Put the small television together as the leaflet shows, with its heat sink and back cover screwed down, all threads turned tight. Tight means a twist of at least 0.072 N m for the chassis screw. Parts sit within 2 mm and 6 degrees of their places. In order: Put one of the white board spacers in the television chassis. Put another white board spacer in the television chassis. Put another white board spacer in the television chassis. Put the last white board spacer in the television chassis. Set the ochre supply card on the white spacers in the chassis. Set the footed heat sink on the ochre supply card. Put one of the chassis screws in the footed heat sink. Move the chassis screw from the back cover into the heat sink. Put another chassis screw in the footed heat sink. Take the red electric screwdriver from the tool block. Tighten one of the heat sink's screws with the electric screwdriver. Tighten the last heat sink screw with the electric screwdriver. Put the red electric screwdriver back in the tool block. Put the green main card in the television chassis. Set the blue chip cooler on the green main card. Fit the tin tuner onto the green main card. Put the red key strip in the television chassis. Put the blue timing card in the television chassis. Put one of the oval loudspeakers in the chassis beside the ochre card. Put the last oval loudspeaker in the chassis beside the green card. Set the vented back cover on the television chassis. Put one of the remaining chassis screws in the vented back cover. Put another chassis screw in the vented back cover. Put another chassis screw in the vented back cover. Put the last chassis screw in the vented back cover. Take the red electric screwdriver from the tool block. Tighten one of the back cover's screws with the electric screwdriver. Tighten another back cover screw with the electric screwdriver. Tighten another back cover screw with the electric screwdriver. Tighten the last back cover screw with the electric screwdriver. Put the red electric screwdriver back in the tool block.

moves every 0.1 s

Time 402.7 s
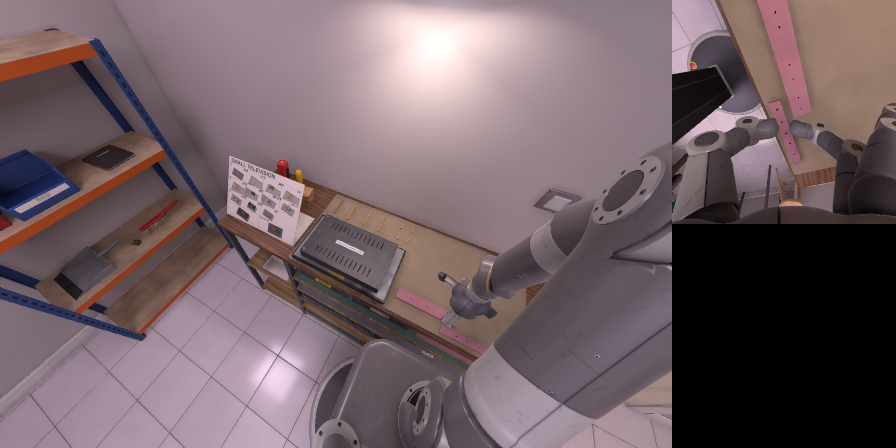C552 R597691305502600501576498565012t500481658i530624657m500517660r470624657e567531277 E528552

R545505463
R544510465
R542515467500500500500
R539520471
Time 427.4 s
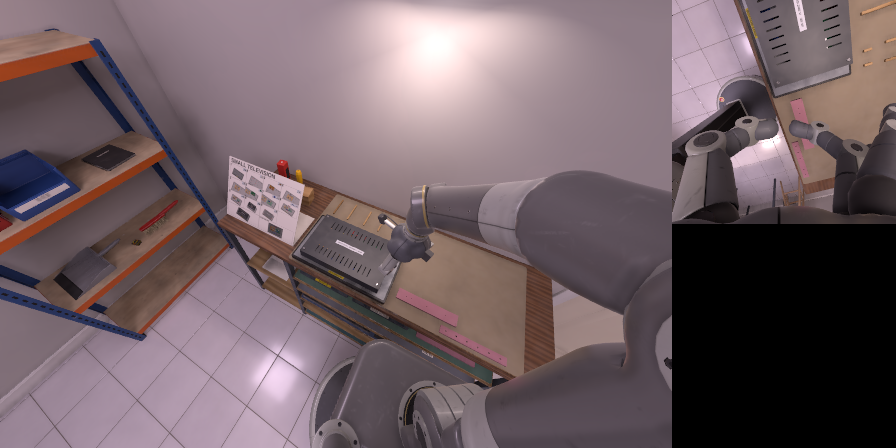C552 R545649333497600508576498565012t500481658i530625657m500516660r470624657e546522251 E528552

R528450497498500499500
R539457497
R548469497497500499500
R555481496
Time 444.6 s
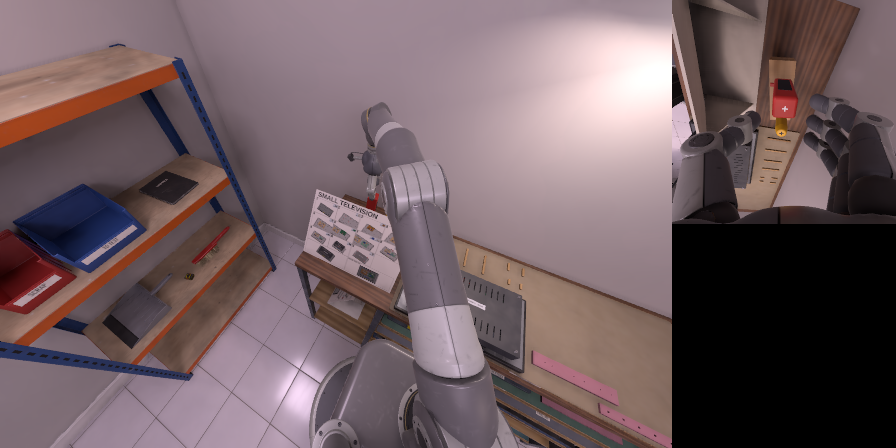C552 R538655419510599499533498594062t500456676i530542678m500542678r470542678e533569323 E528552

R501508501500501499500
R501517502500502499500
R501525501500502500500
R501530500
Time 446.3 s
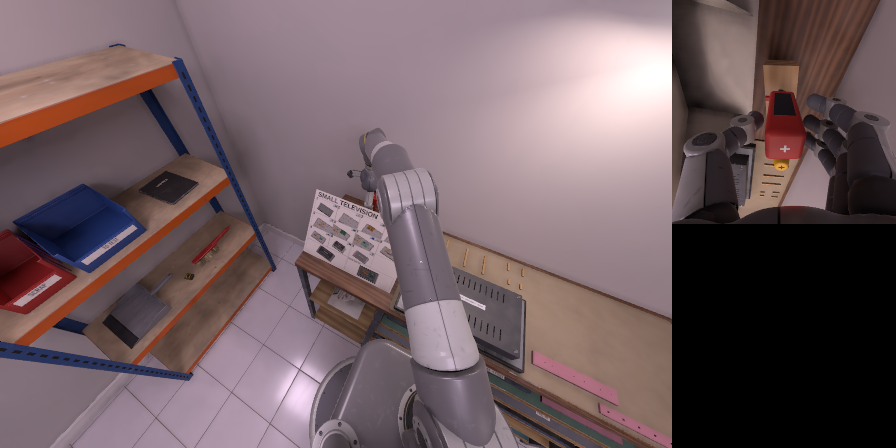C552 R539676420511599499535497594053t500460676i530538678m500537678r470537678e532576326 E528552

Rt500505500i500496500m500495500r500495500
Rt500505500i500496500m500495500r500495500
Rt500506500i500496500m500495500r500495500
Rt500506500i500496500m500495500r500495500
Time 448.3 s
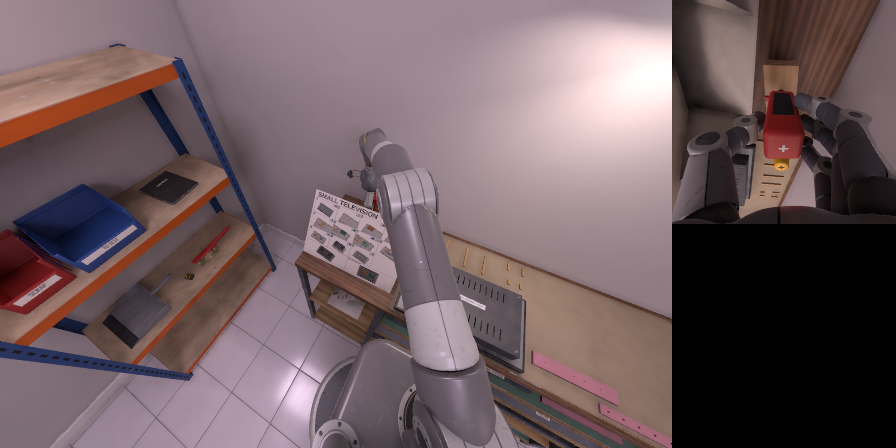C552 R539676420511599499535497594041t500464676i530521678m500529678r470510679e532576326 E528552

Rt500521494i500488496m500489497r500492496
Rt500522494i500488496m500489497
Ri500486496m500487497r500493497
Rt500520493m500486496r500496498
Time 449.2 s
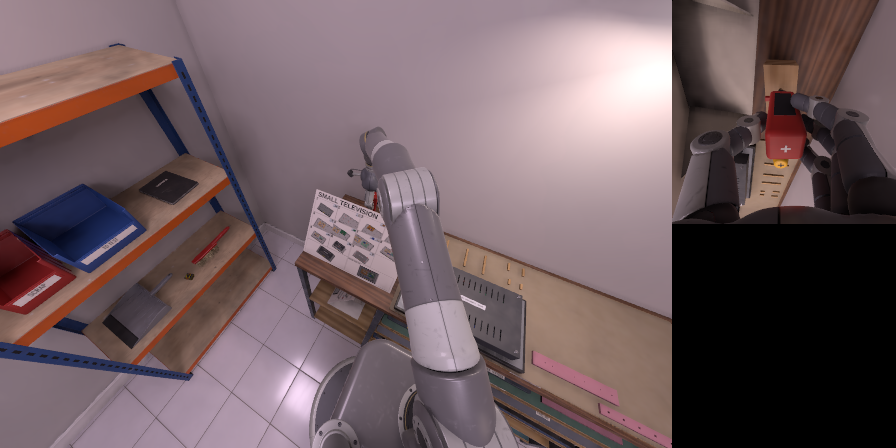C552 R539673419511599499535497594036t500469675i530516678m500528678r470504677e532576326 E528552

R500465500t500524492i500487495m500483495r500496498
R500455499t500526490i500488495m500481494r500494497
R502447497t500527489m500479493r500493496
R507447492t500528489m500477493r500492497
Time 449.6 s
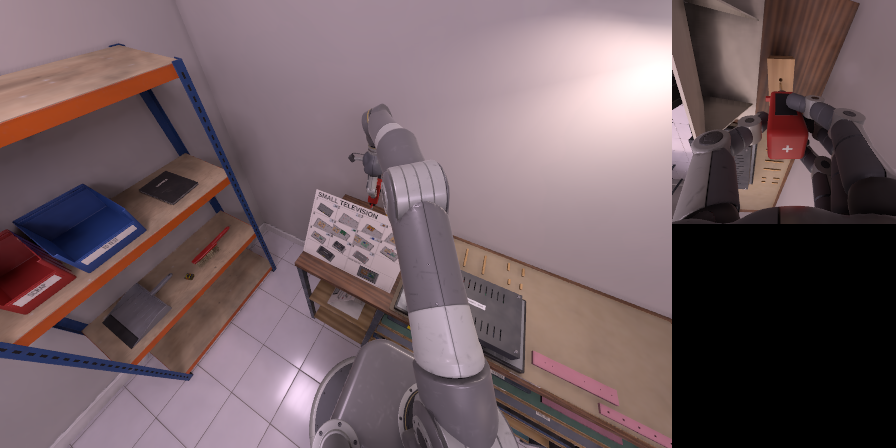C552 R540653419511599499535497594035t500470675i530511676m500529678r470504676e533569322 E528552

R520462480500500500500i500492497
R533481467
R541491460500500501500
R545495457501500501500e514463467
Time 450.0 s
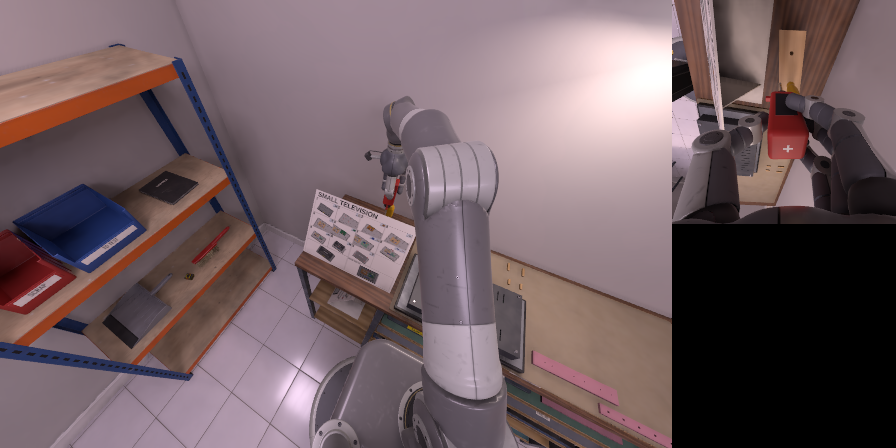C552 R554645404510599500535496594035t500471675i530511676m500529679r470504676e538553311 E528552

R546497456
R545498455500500501500i500493498m500476492
R545498456
R545499456500500500500
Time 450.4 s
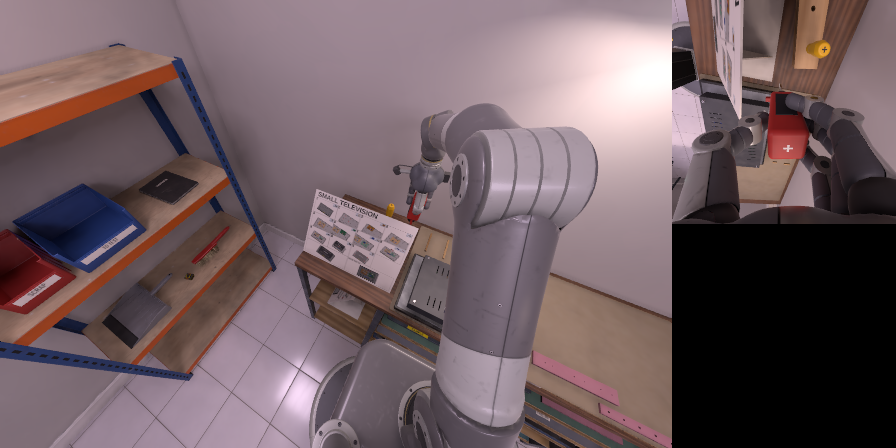C552 R574645385509600502535495594035t500471675i530511676m500529679r470504676e544539297 E528552

R542500458500500500500
R539502462500500501500
R533505468
R528508474
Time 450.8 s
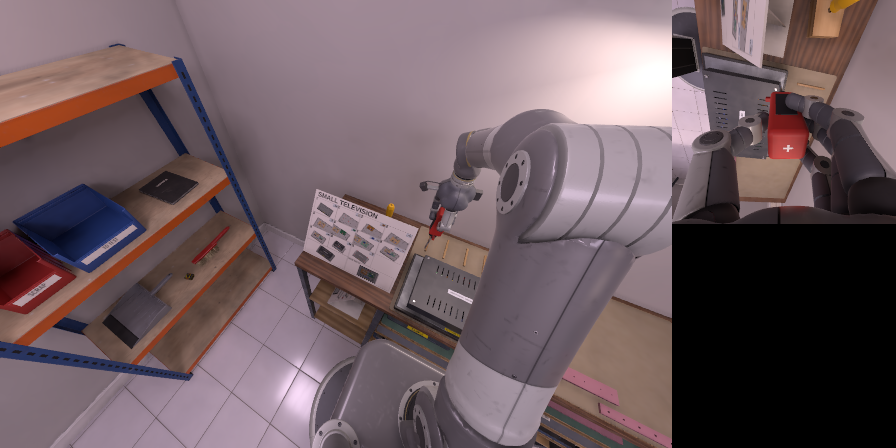C552 R590647369508600502535495594035t500471675i530510676m500529679r470504676e551533286 E528552

R519511482i500494498r500494498
R510514490
R503511496
R501504499
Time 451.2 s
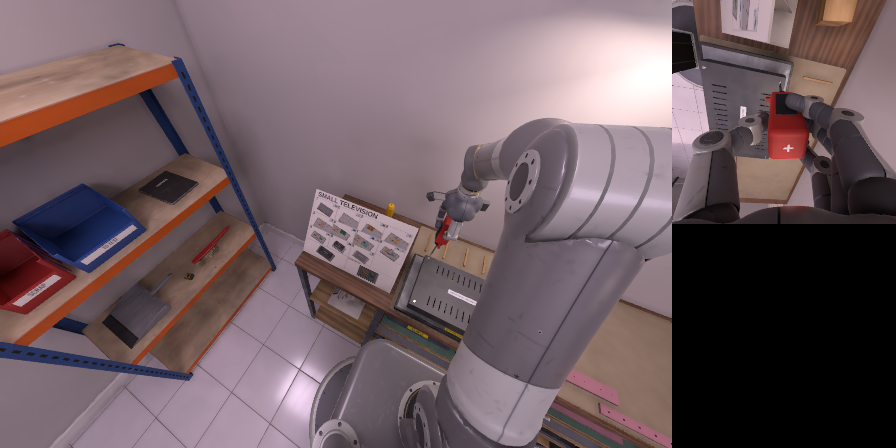C552 R594652365508600502535495594035t500471675i530511677m500529679r470504677e553533286 E528552

Rm500475491
hold
R500499500
hold
hold
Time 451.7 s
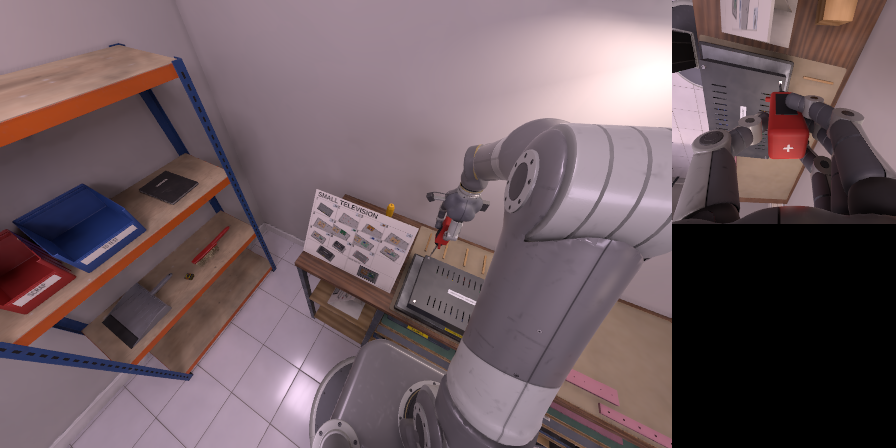C552 R594652365508600502535495594035t500471675i530511677m500529679r470504677e553533286 E528552

R500499500501500500500
hold
hold
R500503500
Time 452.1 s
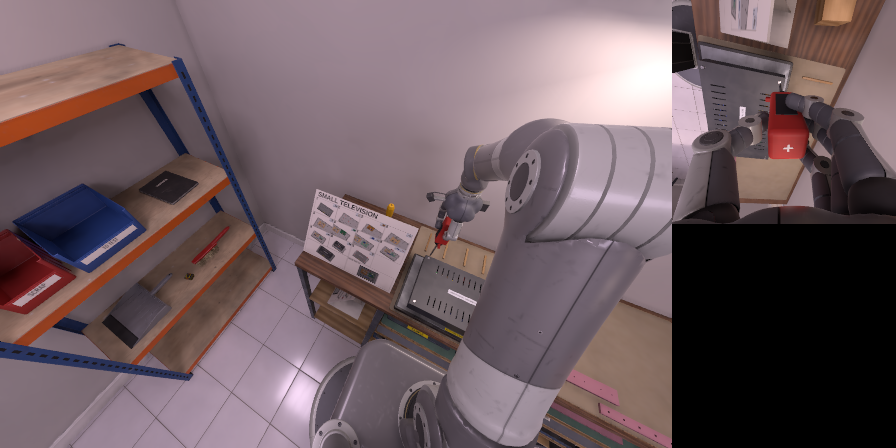C552 R594652365508600503535495594035t500471675i530511677m500529679r470504677e553533286 E528552

R500507501
R500507501
R500505500i500495498m500474491r500495498
R500504499
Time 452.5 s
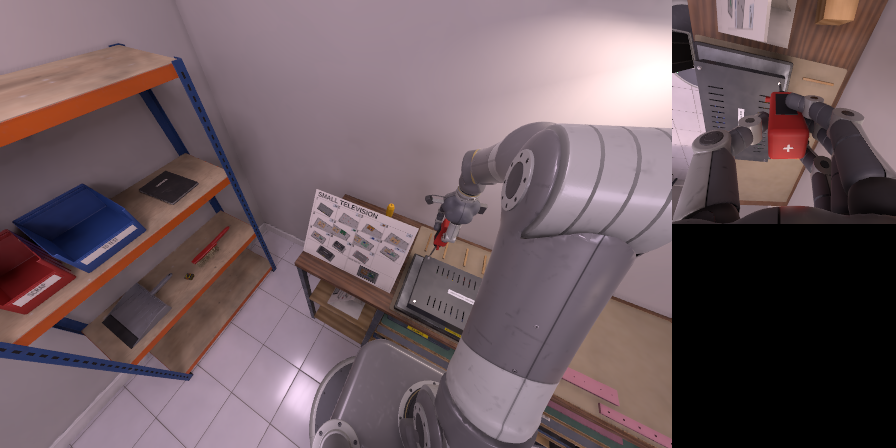C552 R595656365508600503535495594035t500471675i530511677m500529679r470504677e553534288 E528552

R500503499
R500502500
hold
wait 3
R500499500
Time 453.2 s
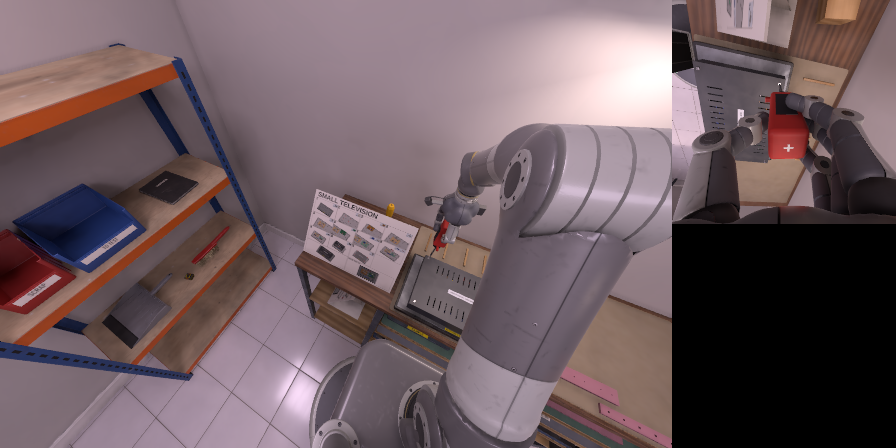C552 R595657365508600503535495594035t500471675i530511677m500529679r470504677e553534288 E528552

R500502500
R500504500
R500505500m500473490r500496499
hold
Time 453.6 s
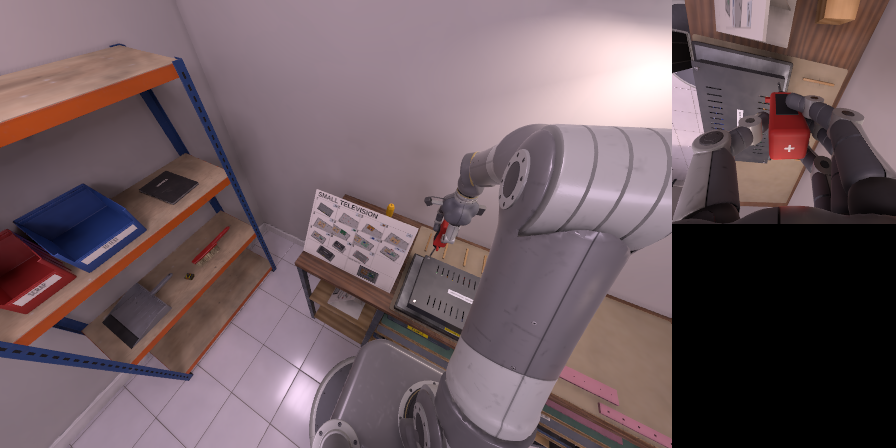C552 R595658366508600503535494594035t500471675i530511677m500530678r470504677e554535289 E528552

hold
hold
R499504499
hold
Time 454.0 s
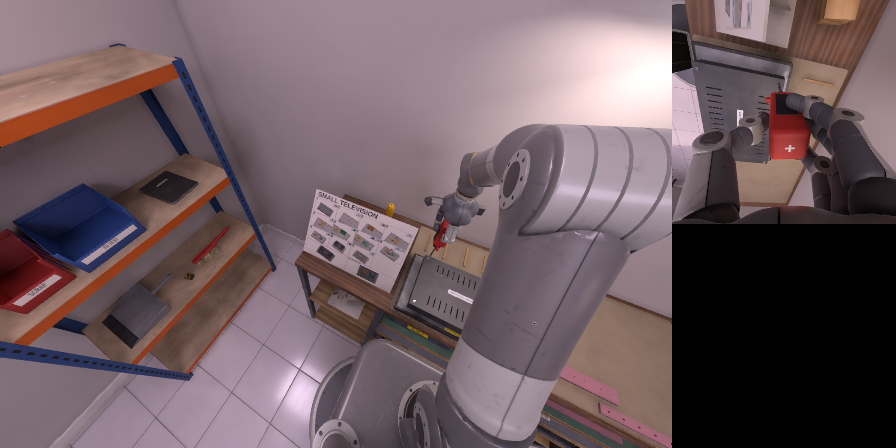C552 R595658365508600503535494594035t500471675i530511677m500530679r470505677e553535289 E528552

R500503499
hold
hold
R500504499
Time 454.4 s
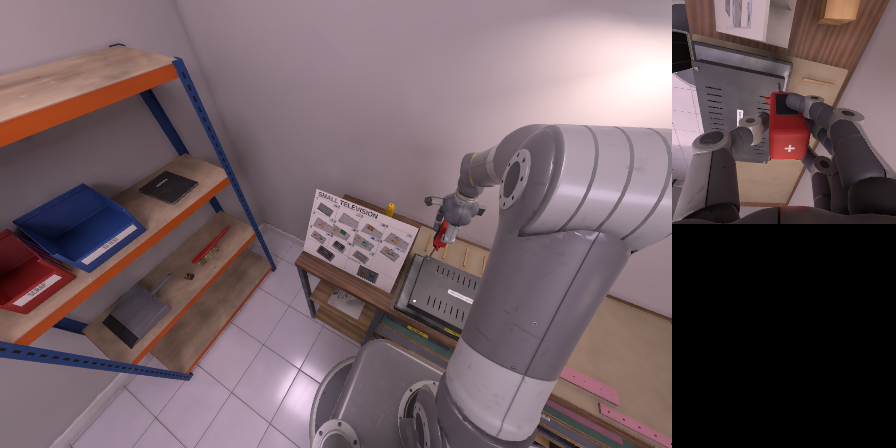C552 R595658365508600503535494594035t500471675i530511677m500530679r470505677e553535289 E528552

hold
hold
hold
hold
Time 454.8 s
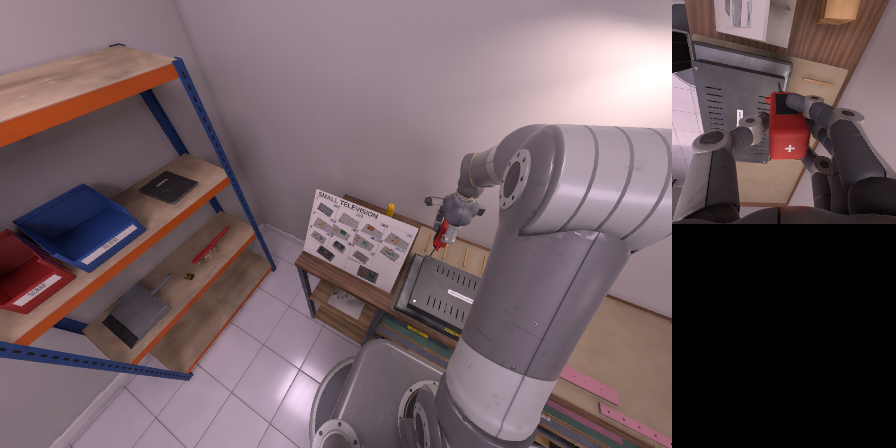C552 R595658365508600503535494594035t500471675i530511677m500530679r470505677e554535289 E528552

hold
Ri500495499m500472489
hold
R499504499
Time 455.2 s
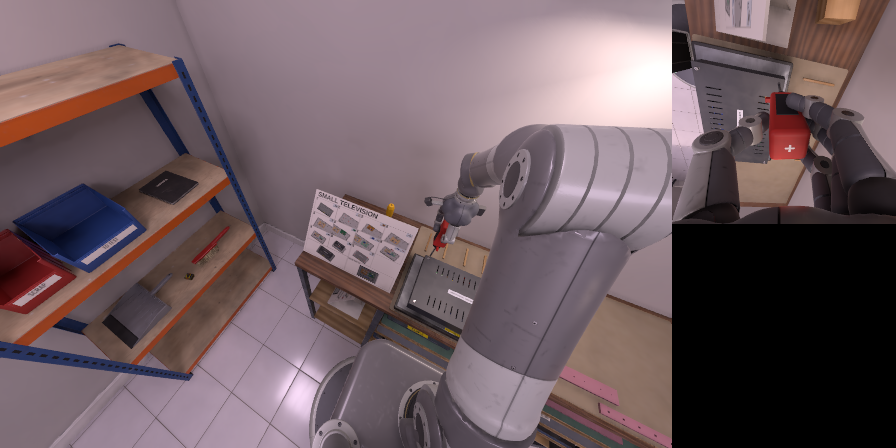C552 R595658365508600503535494594035t500471675i530511677m500530678r470505677e554535289 E528552

hold
hold
R500504500
hold
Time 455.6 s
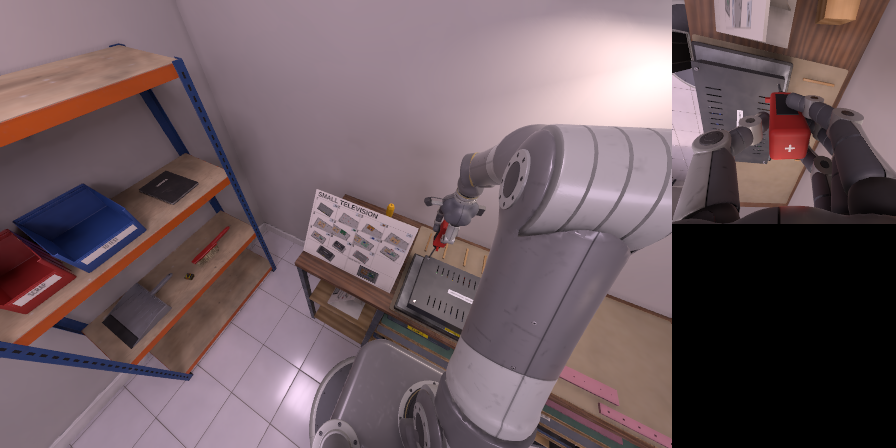C552 R595658365508600503535494594035t500471675i530511677m500530678r470505677e554535289 E528552

hold
R500504499
hold
hold
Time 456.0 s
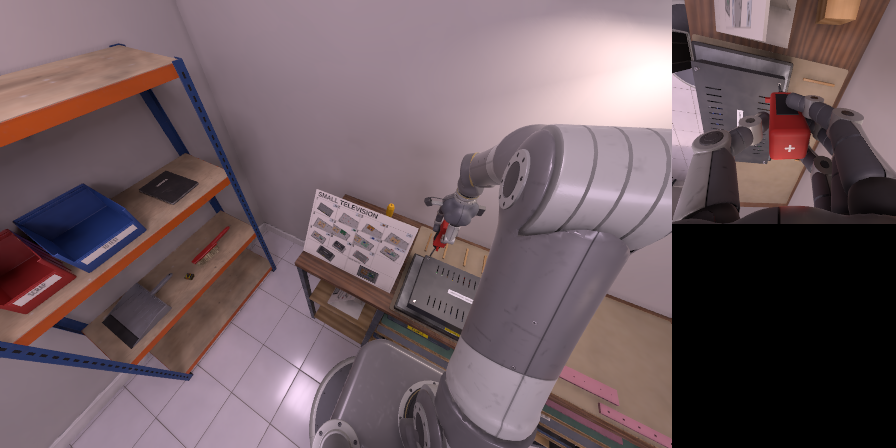C552 R595658365508600503535494594035t500471675i530511677m500530678r470505677e554535289 E528552

hold
hold
R500505499
hold
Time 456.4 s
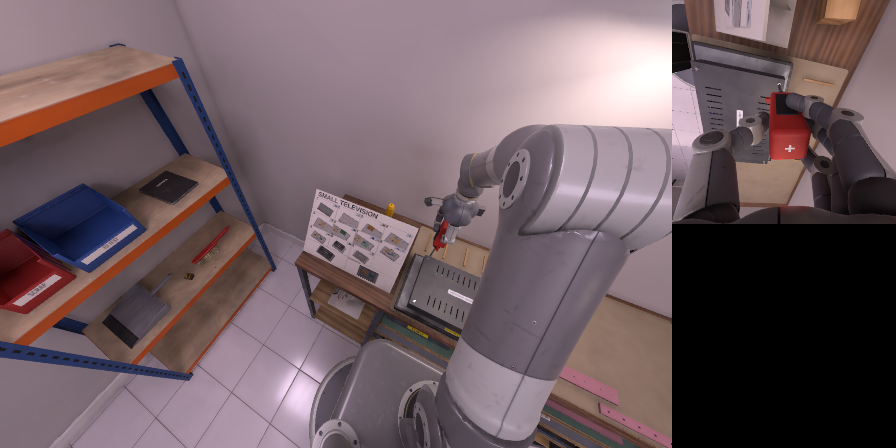C552 R595658365508600503535494594035t500471675i530511677m500530678r470505677e554535289 E528552

hold
hold
hold
Rt500526490i500496498m500471488
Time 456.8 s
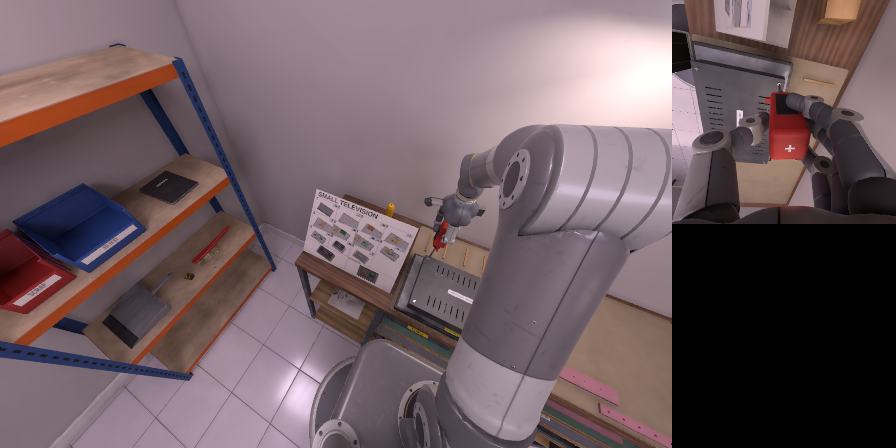C552 R595658365508600503535494594035t500471675i530511677m500530678r470505677e554535289 E528552

hold
hold
hold
R499505500
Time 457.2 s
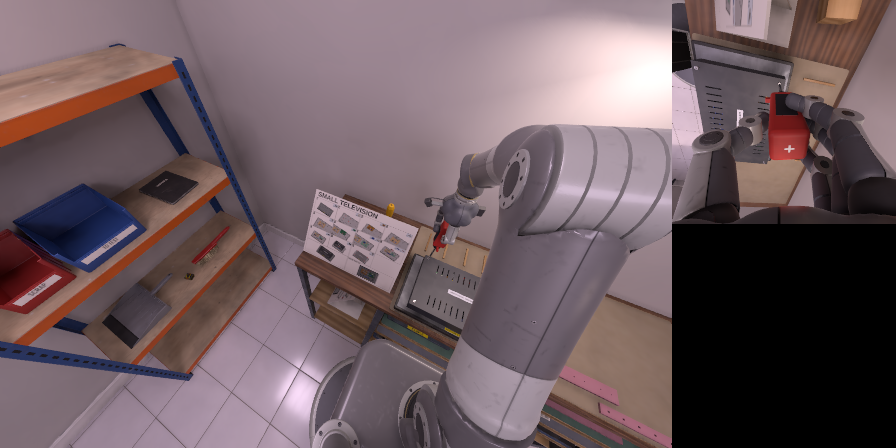C552 R595658365508600503534495594035t500471675i530511676m500530678r470505677e554535289 E528552

hold
hold
Ri500498500
hold
R499504500
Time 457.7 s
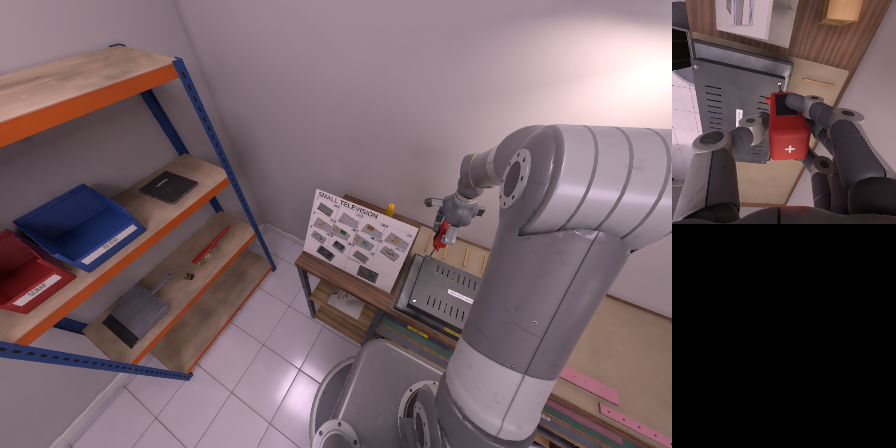C552 R595658365508600503533495594035t500472674i530511676m500530678r470504677e554535289 E528552

hold
R499504500
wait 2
R499502500500498500500
R500500500500495500500
R501492499500497500500
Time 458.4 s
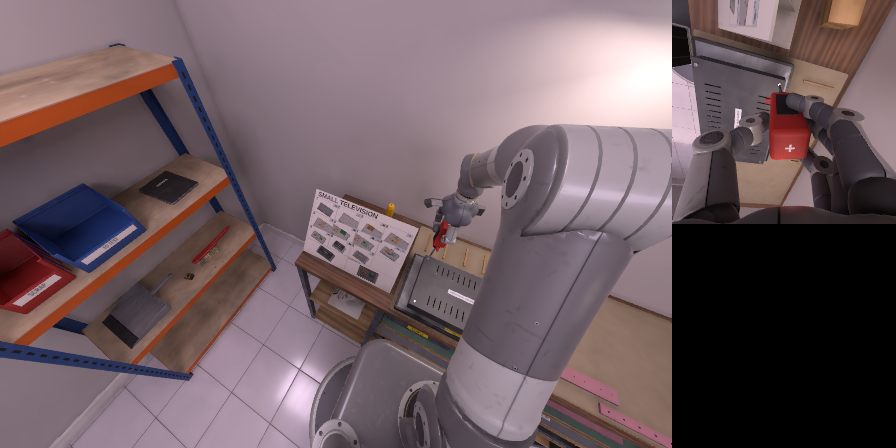C552 R594658365507600503529495596035t500472674i530511677m500530678r470504677e554535289 E528552

R504484497i500496499m500470488r500498499
R515477491
R527476484
R539480479500501500500
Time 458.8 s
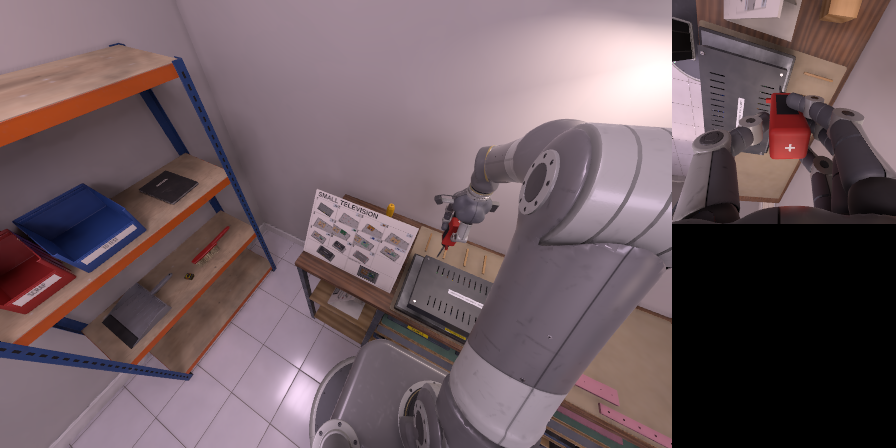C552 R601650361508600503528495596035t500472674i530511677m500530678r470504677e556532283 E528552

R546484474500502500500
R550489471
R552494470501502499500
R552497470
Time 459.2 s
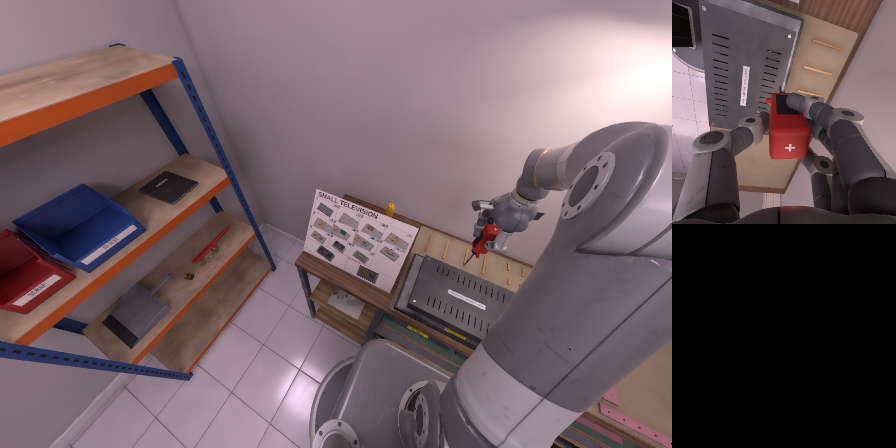C552 R623645349508600504531494595035t500472674i530511677m500530678r470504677e562530278 E528552

R552499470500501499500
R552501470500502499500
R551503471
R547505473500501500500
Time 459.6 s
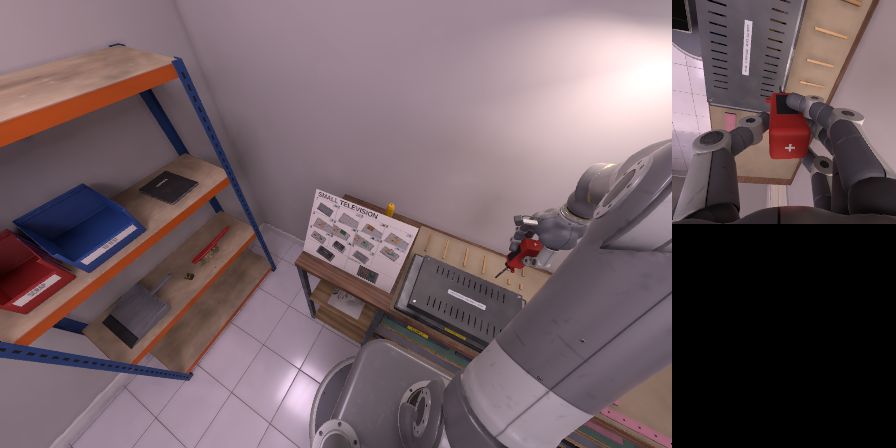C552 R643646337509600504533493594035t500472674i530511677m500530678r470504677e571532278 E528552

R542507476501501500500
R535509479501501499500
R528510483500501499500
R522509488
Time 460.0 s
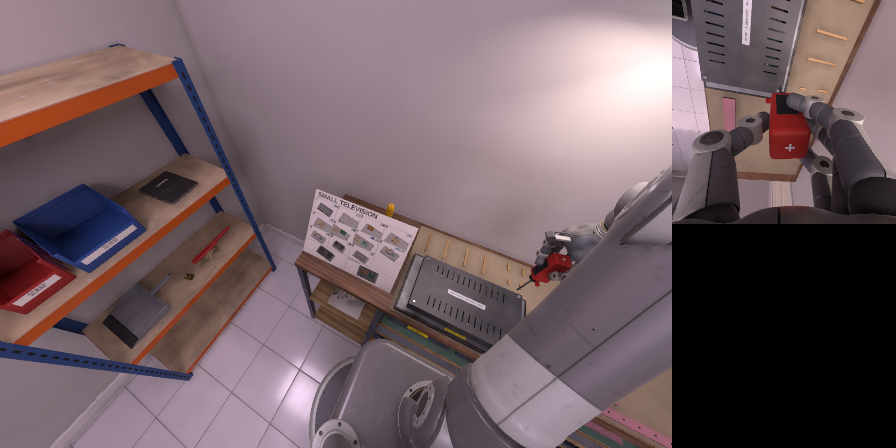C552 R661650326509600505534493594035t500472674i530511677m500530678r470504677e579536279 E528552

R516507491
R509503495
hold
hold
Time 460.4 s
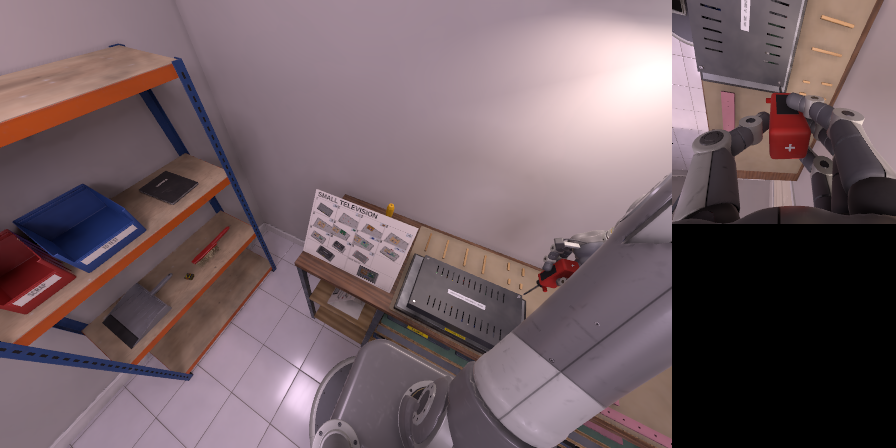C552 R666652324509600505534493594035t500472674i530511677m500530678r470504677e583537280 E528552

R499499500
Rr500499500
hold
hold
hold
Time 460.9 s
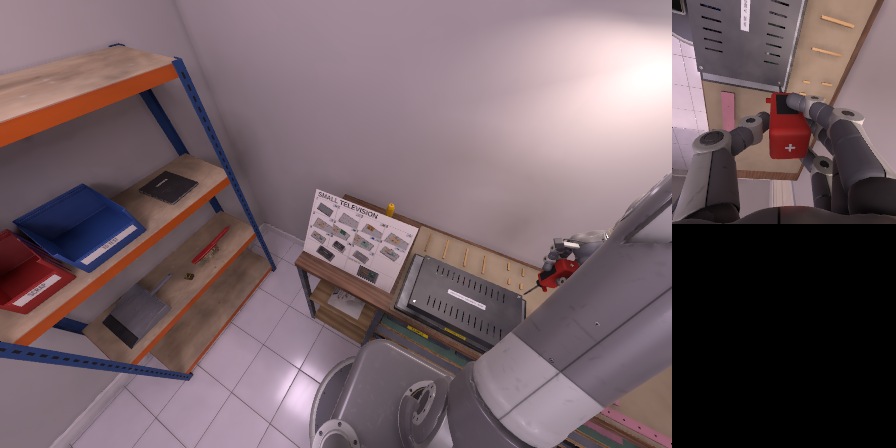C552 R666652324509599504534493594035t500472674i530512677m500530678r470504677e583537280 E528552

R500504498501500501500
R500508497502500502500
R501508498
R501504500
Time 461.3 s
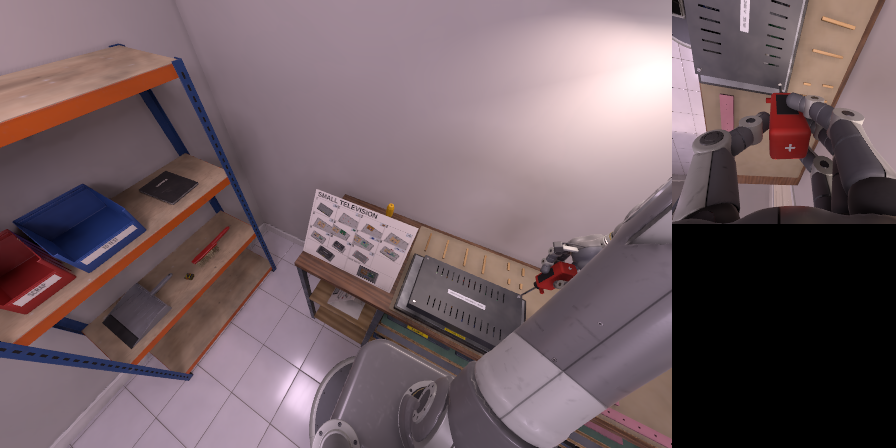C552 R666656323507600506534492594035t500472674i530511677m500530678r470504677e584538280 E528552

R500503500
R499503500
hold
R500500500
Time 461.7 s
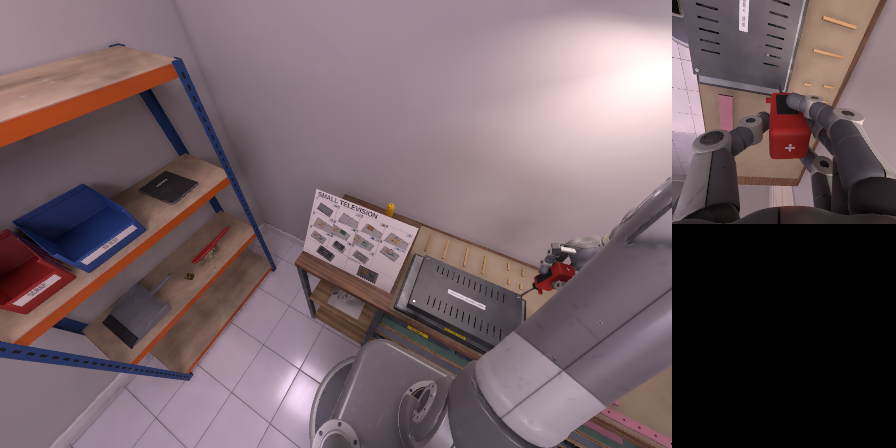C552 R666657323507600506534492594035t500472674i530512677m500530678r470504677e585539280 E528552

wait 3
R500501500
R499502500
R499503500
R500504500
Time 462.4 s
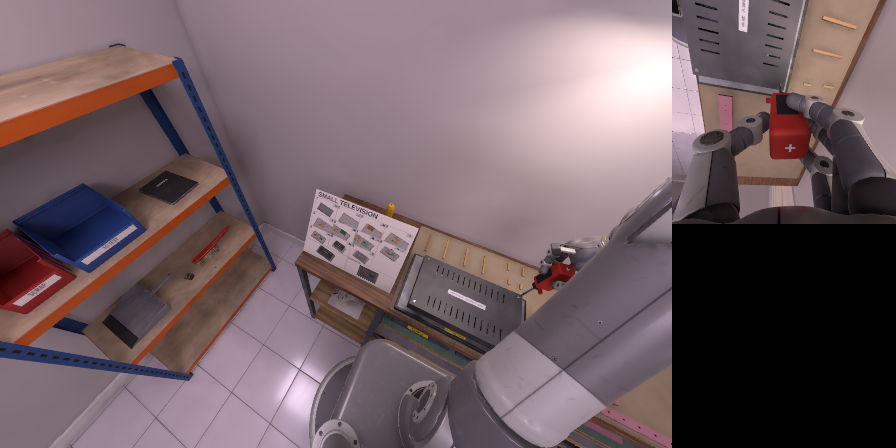C552 R666657323508600506534491594035t500472674i530511677m500530678r470504677e585539280 E528552

hold
hold
hold
hold
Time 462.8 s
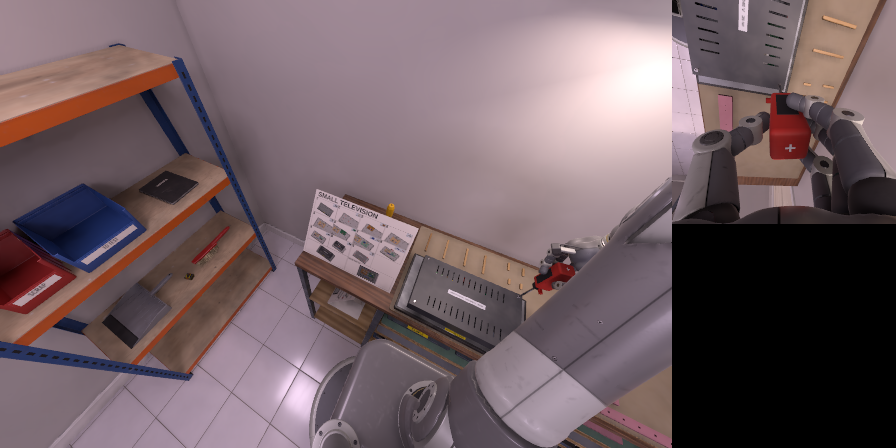C552 R667657323508600506534491594035t500472674i530511677m500530678r470504677e585539280 E528552

hold
hold
R499504500
hold
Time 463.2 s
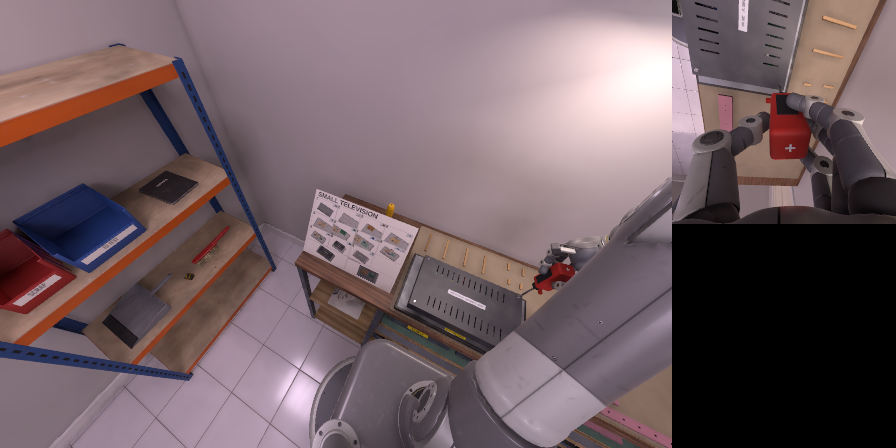C552 R666657323508600506534491594035t500472674i530511677m500530678r470504677e585539280 E528552

hold
R500504500
hold
hold
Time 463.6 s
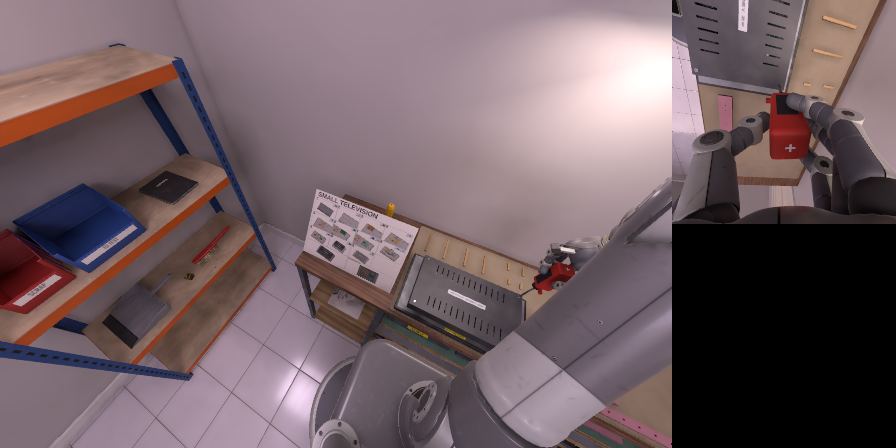C552 R666657323508600506534491594035t500472674i530511677m500530678r470504677e585539280 E528552

hold
hold
R500505500
hold
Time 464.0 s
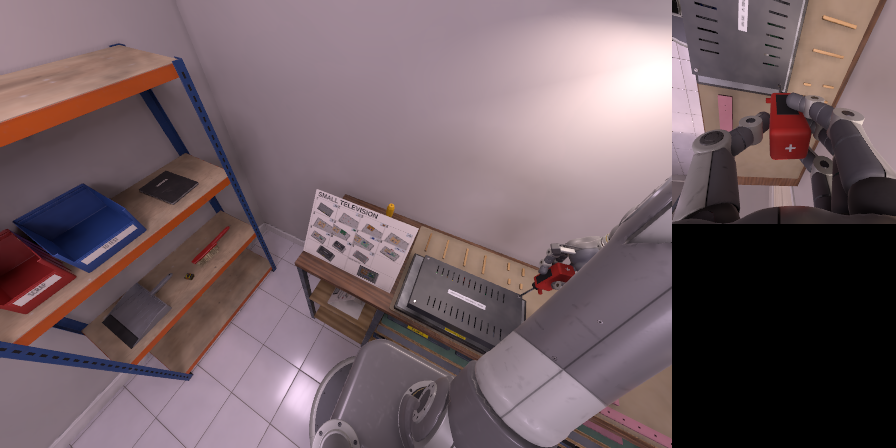C552 R667658323508600506534491594035t500472674i530511677m500531678r470504677e585539281 E528552

R499504500
hold
hold
hold
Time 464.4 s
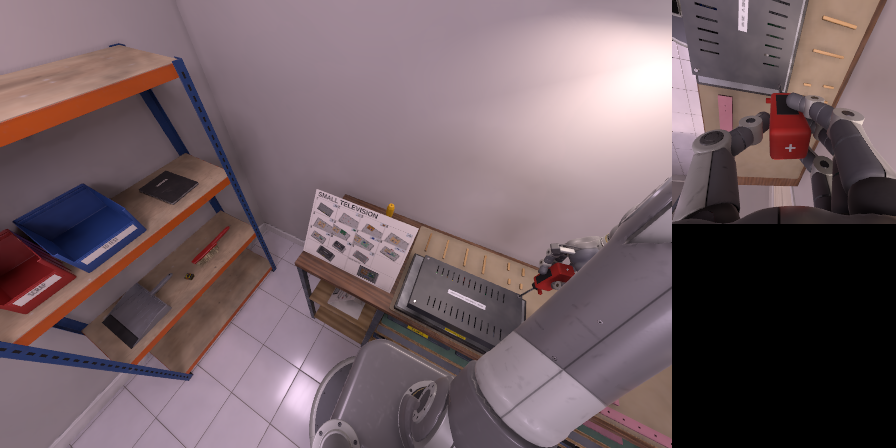C552 R666658323508600506534491594035t500472674i530511677m500531678r470504677e585539280 E528552

R500505499
hold
R500504500
hold
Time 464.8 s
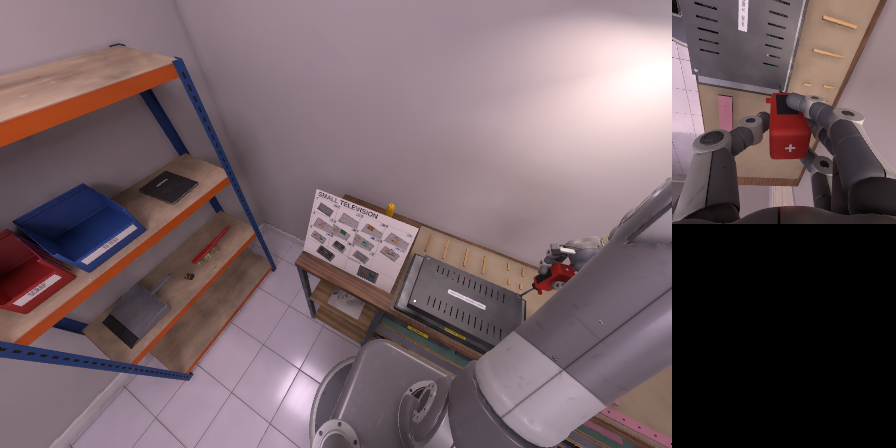C552 R666658323508600506534491594035t500472674i530511677m500531678r470504677e585539280 E528552

hold
hold
hold
R499504500
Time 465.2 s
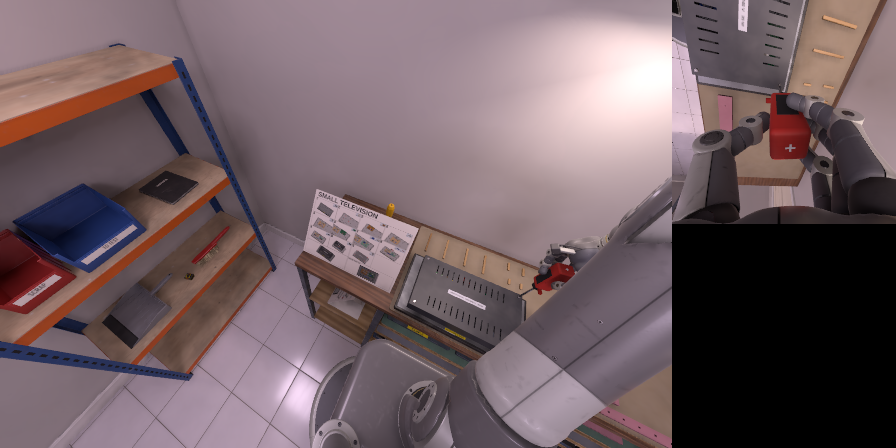C552 R666658323508600506534491594035t500472674i530511677m500531678r470504677e585539280 E528552

hold
Rt500524491
R500505500
hold
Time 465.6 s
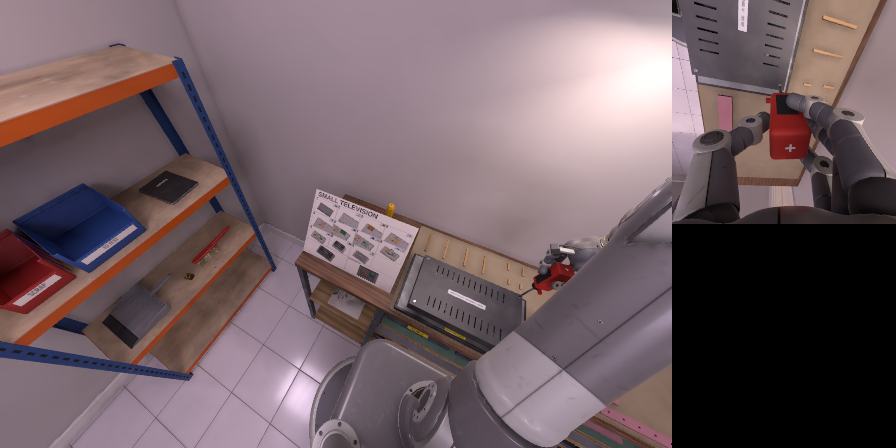C552 R666658323508600506534491594035t500472674i530511677m500530678r470504677e585539281 E528552

hold
R500504500
hold
hold
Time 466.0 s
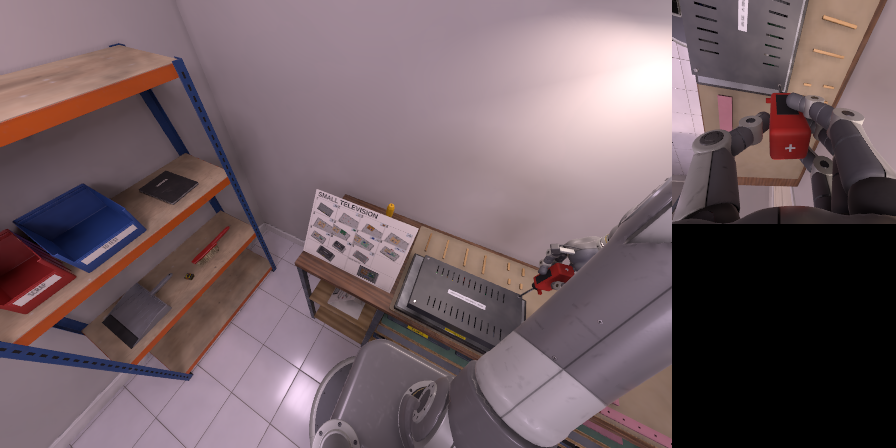C552 R666658323508600506534491594035t500472674i530511677m500530678r470504677e585539281 E528552

hold
hold
hold
R499505500
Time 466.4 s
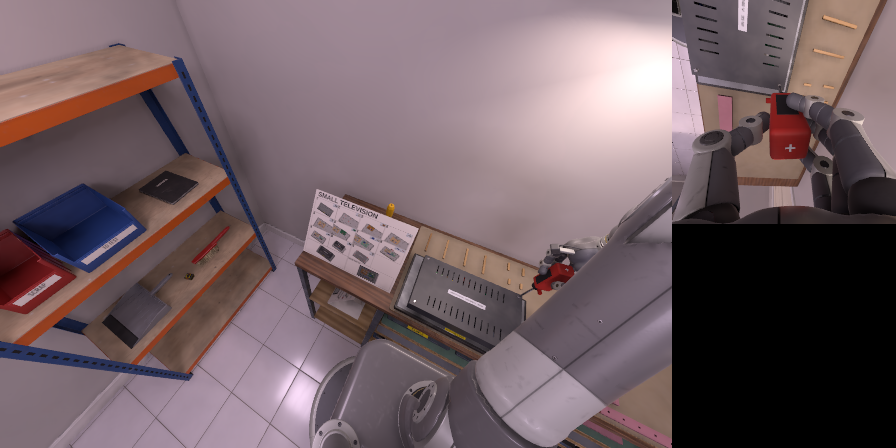C552 R666658323507600506534491594035t500472674i530511677m500530678r470504677e585539281 E528552

hold
R500503500
hold
hold
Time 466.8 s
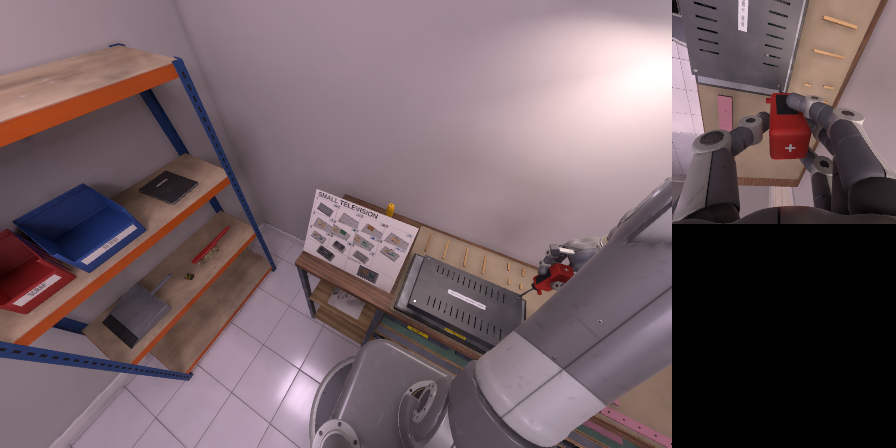C552 R666658323507600506534492594035t500472674i530511677m500531678r470504677e585539281 E528552

hold
hold
hold
hold
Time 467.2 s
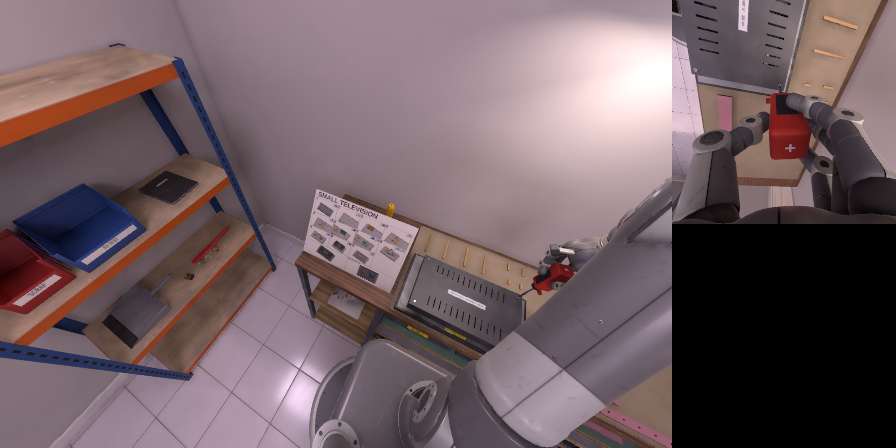C552 R666658323507600506534492594035t500472674i530511677m500530678r470504677e585539281 E528552

R500504500
hold
hold
hold
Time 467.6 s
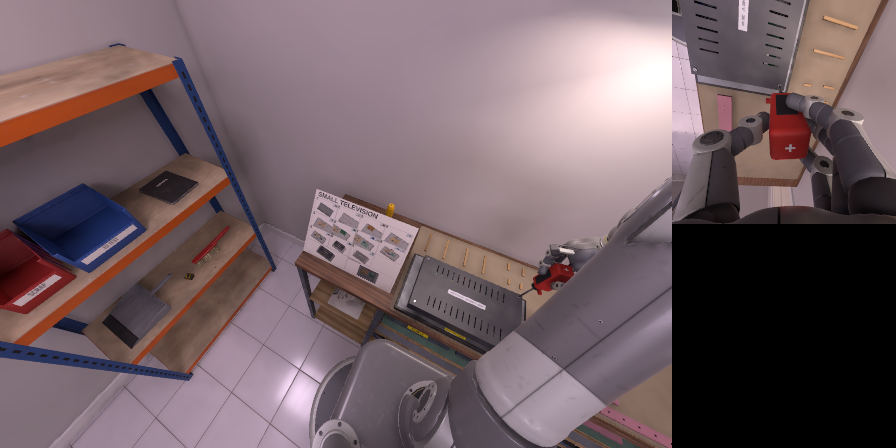C552 R666658323508600506534492594035t500472674i530511677m500531678r470504677e586539281 E528552

hold
hold
R500505500
hold
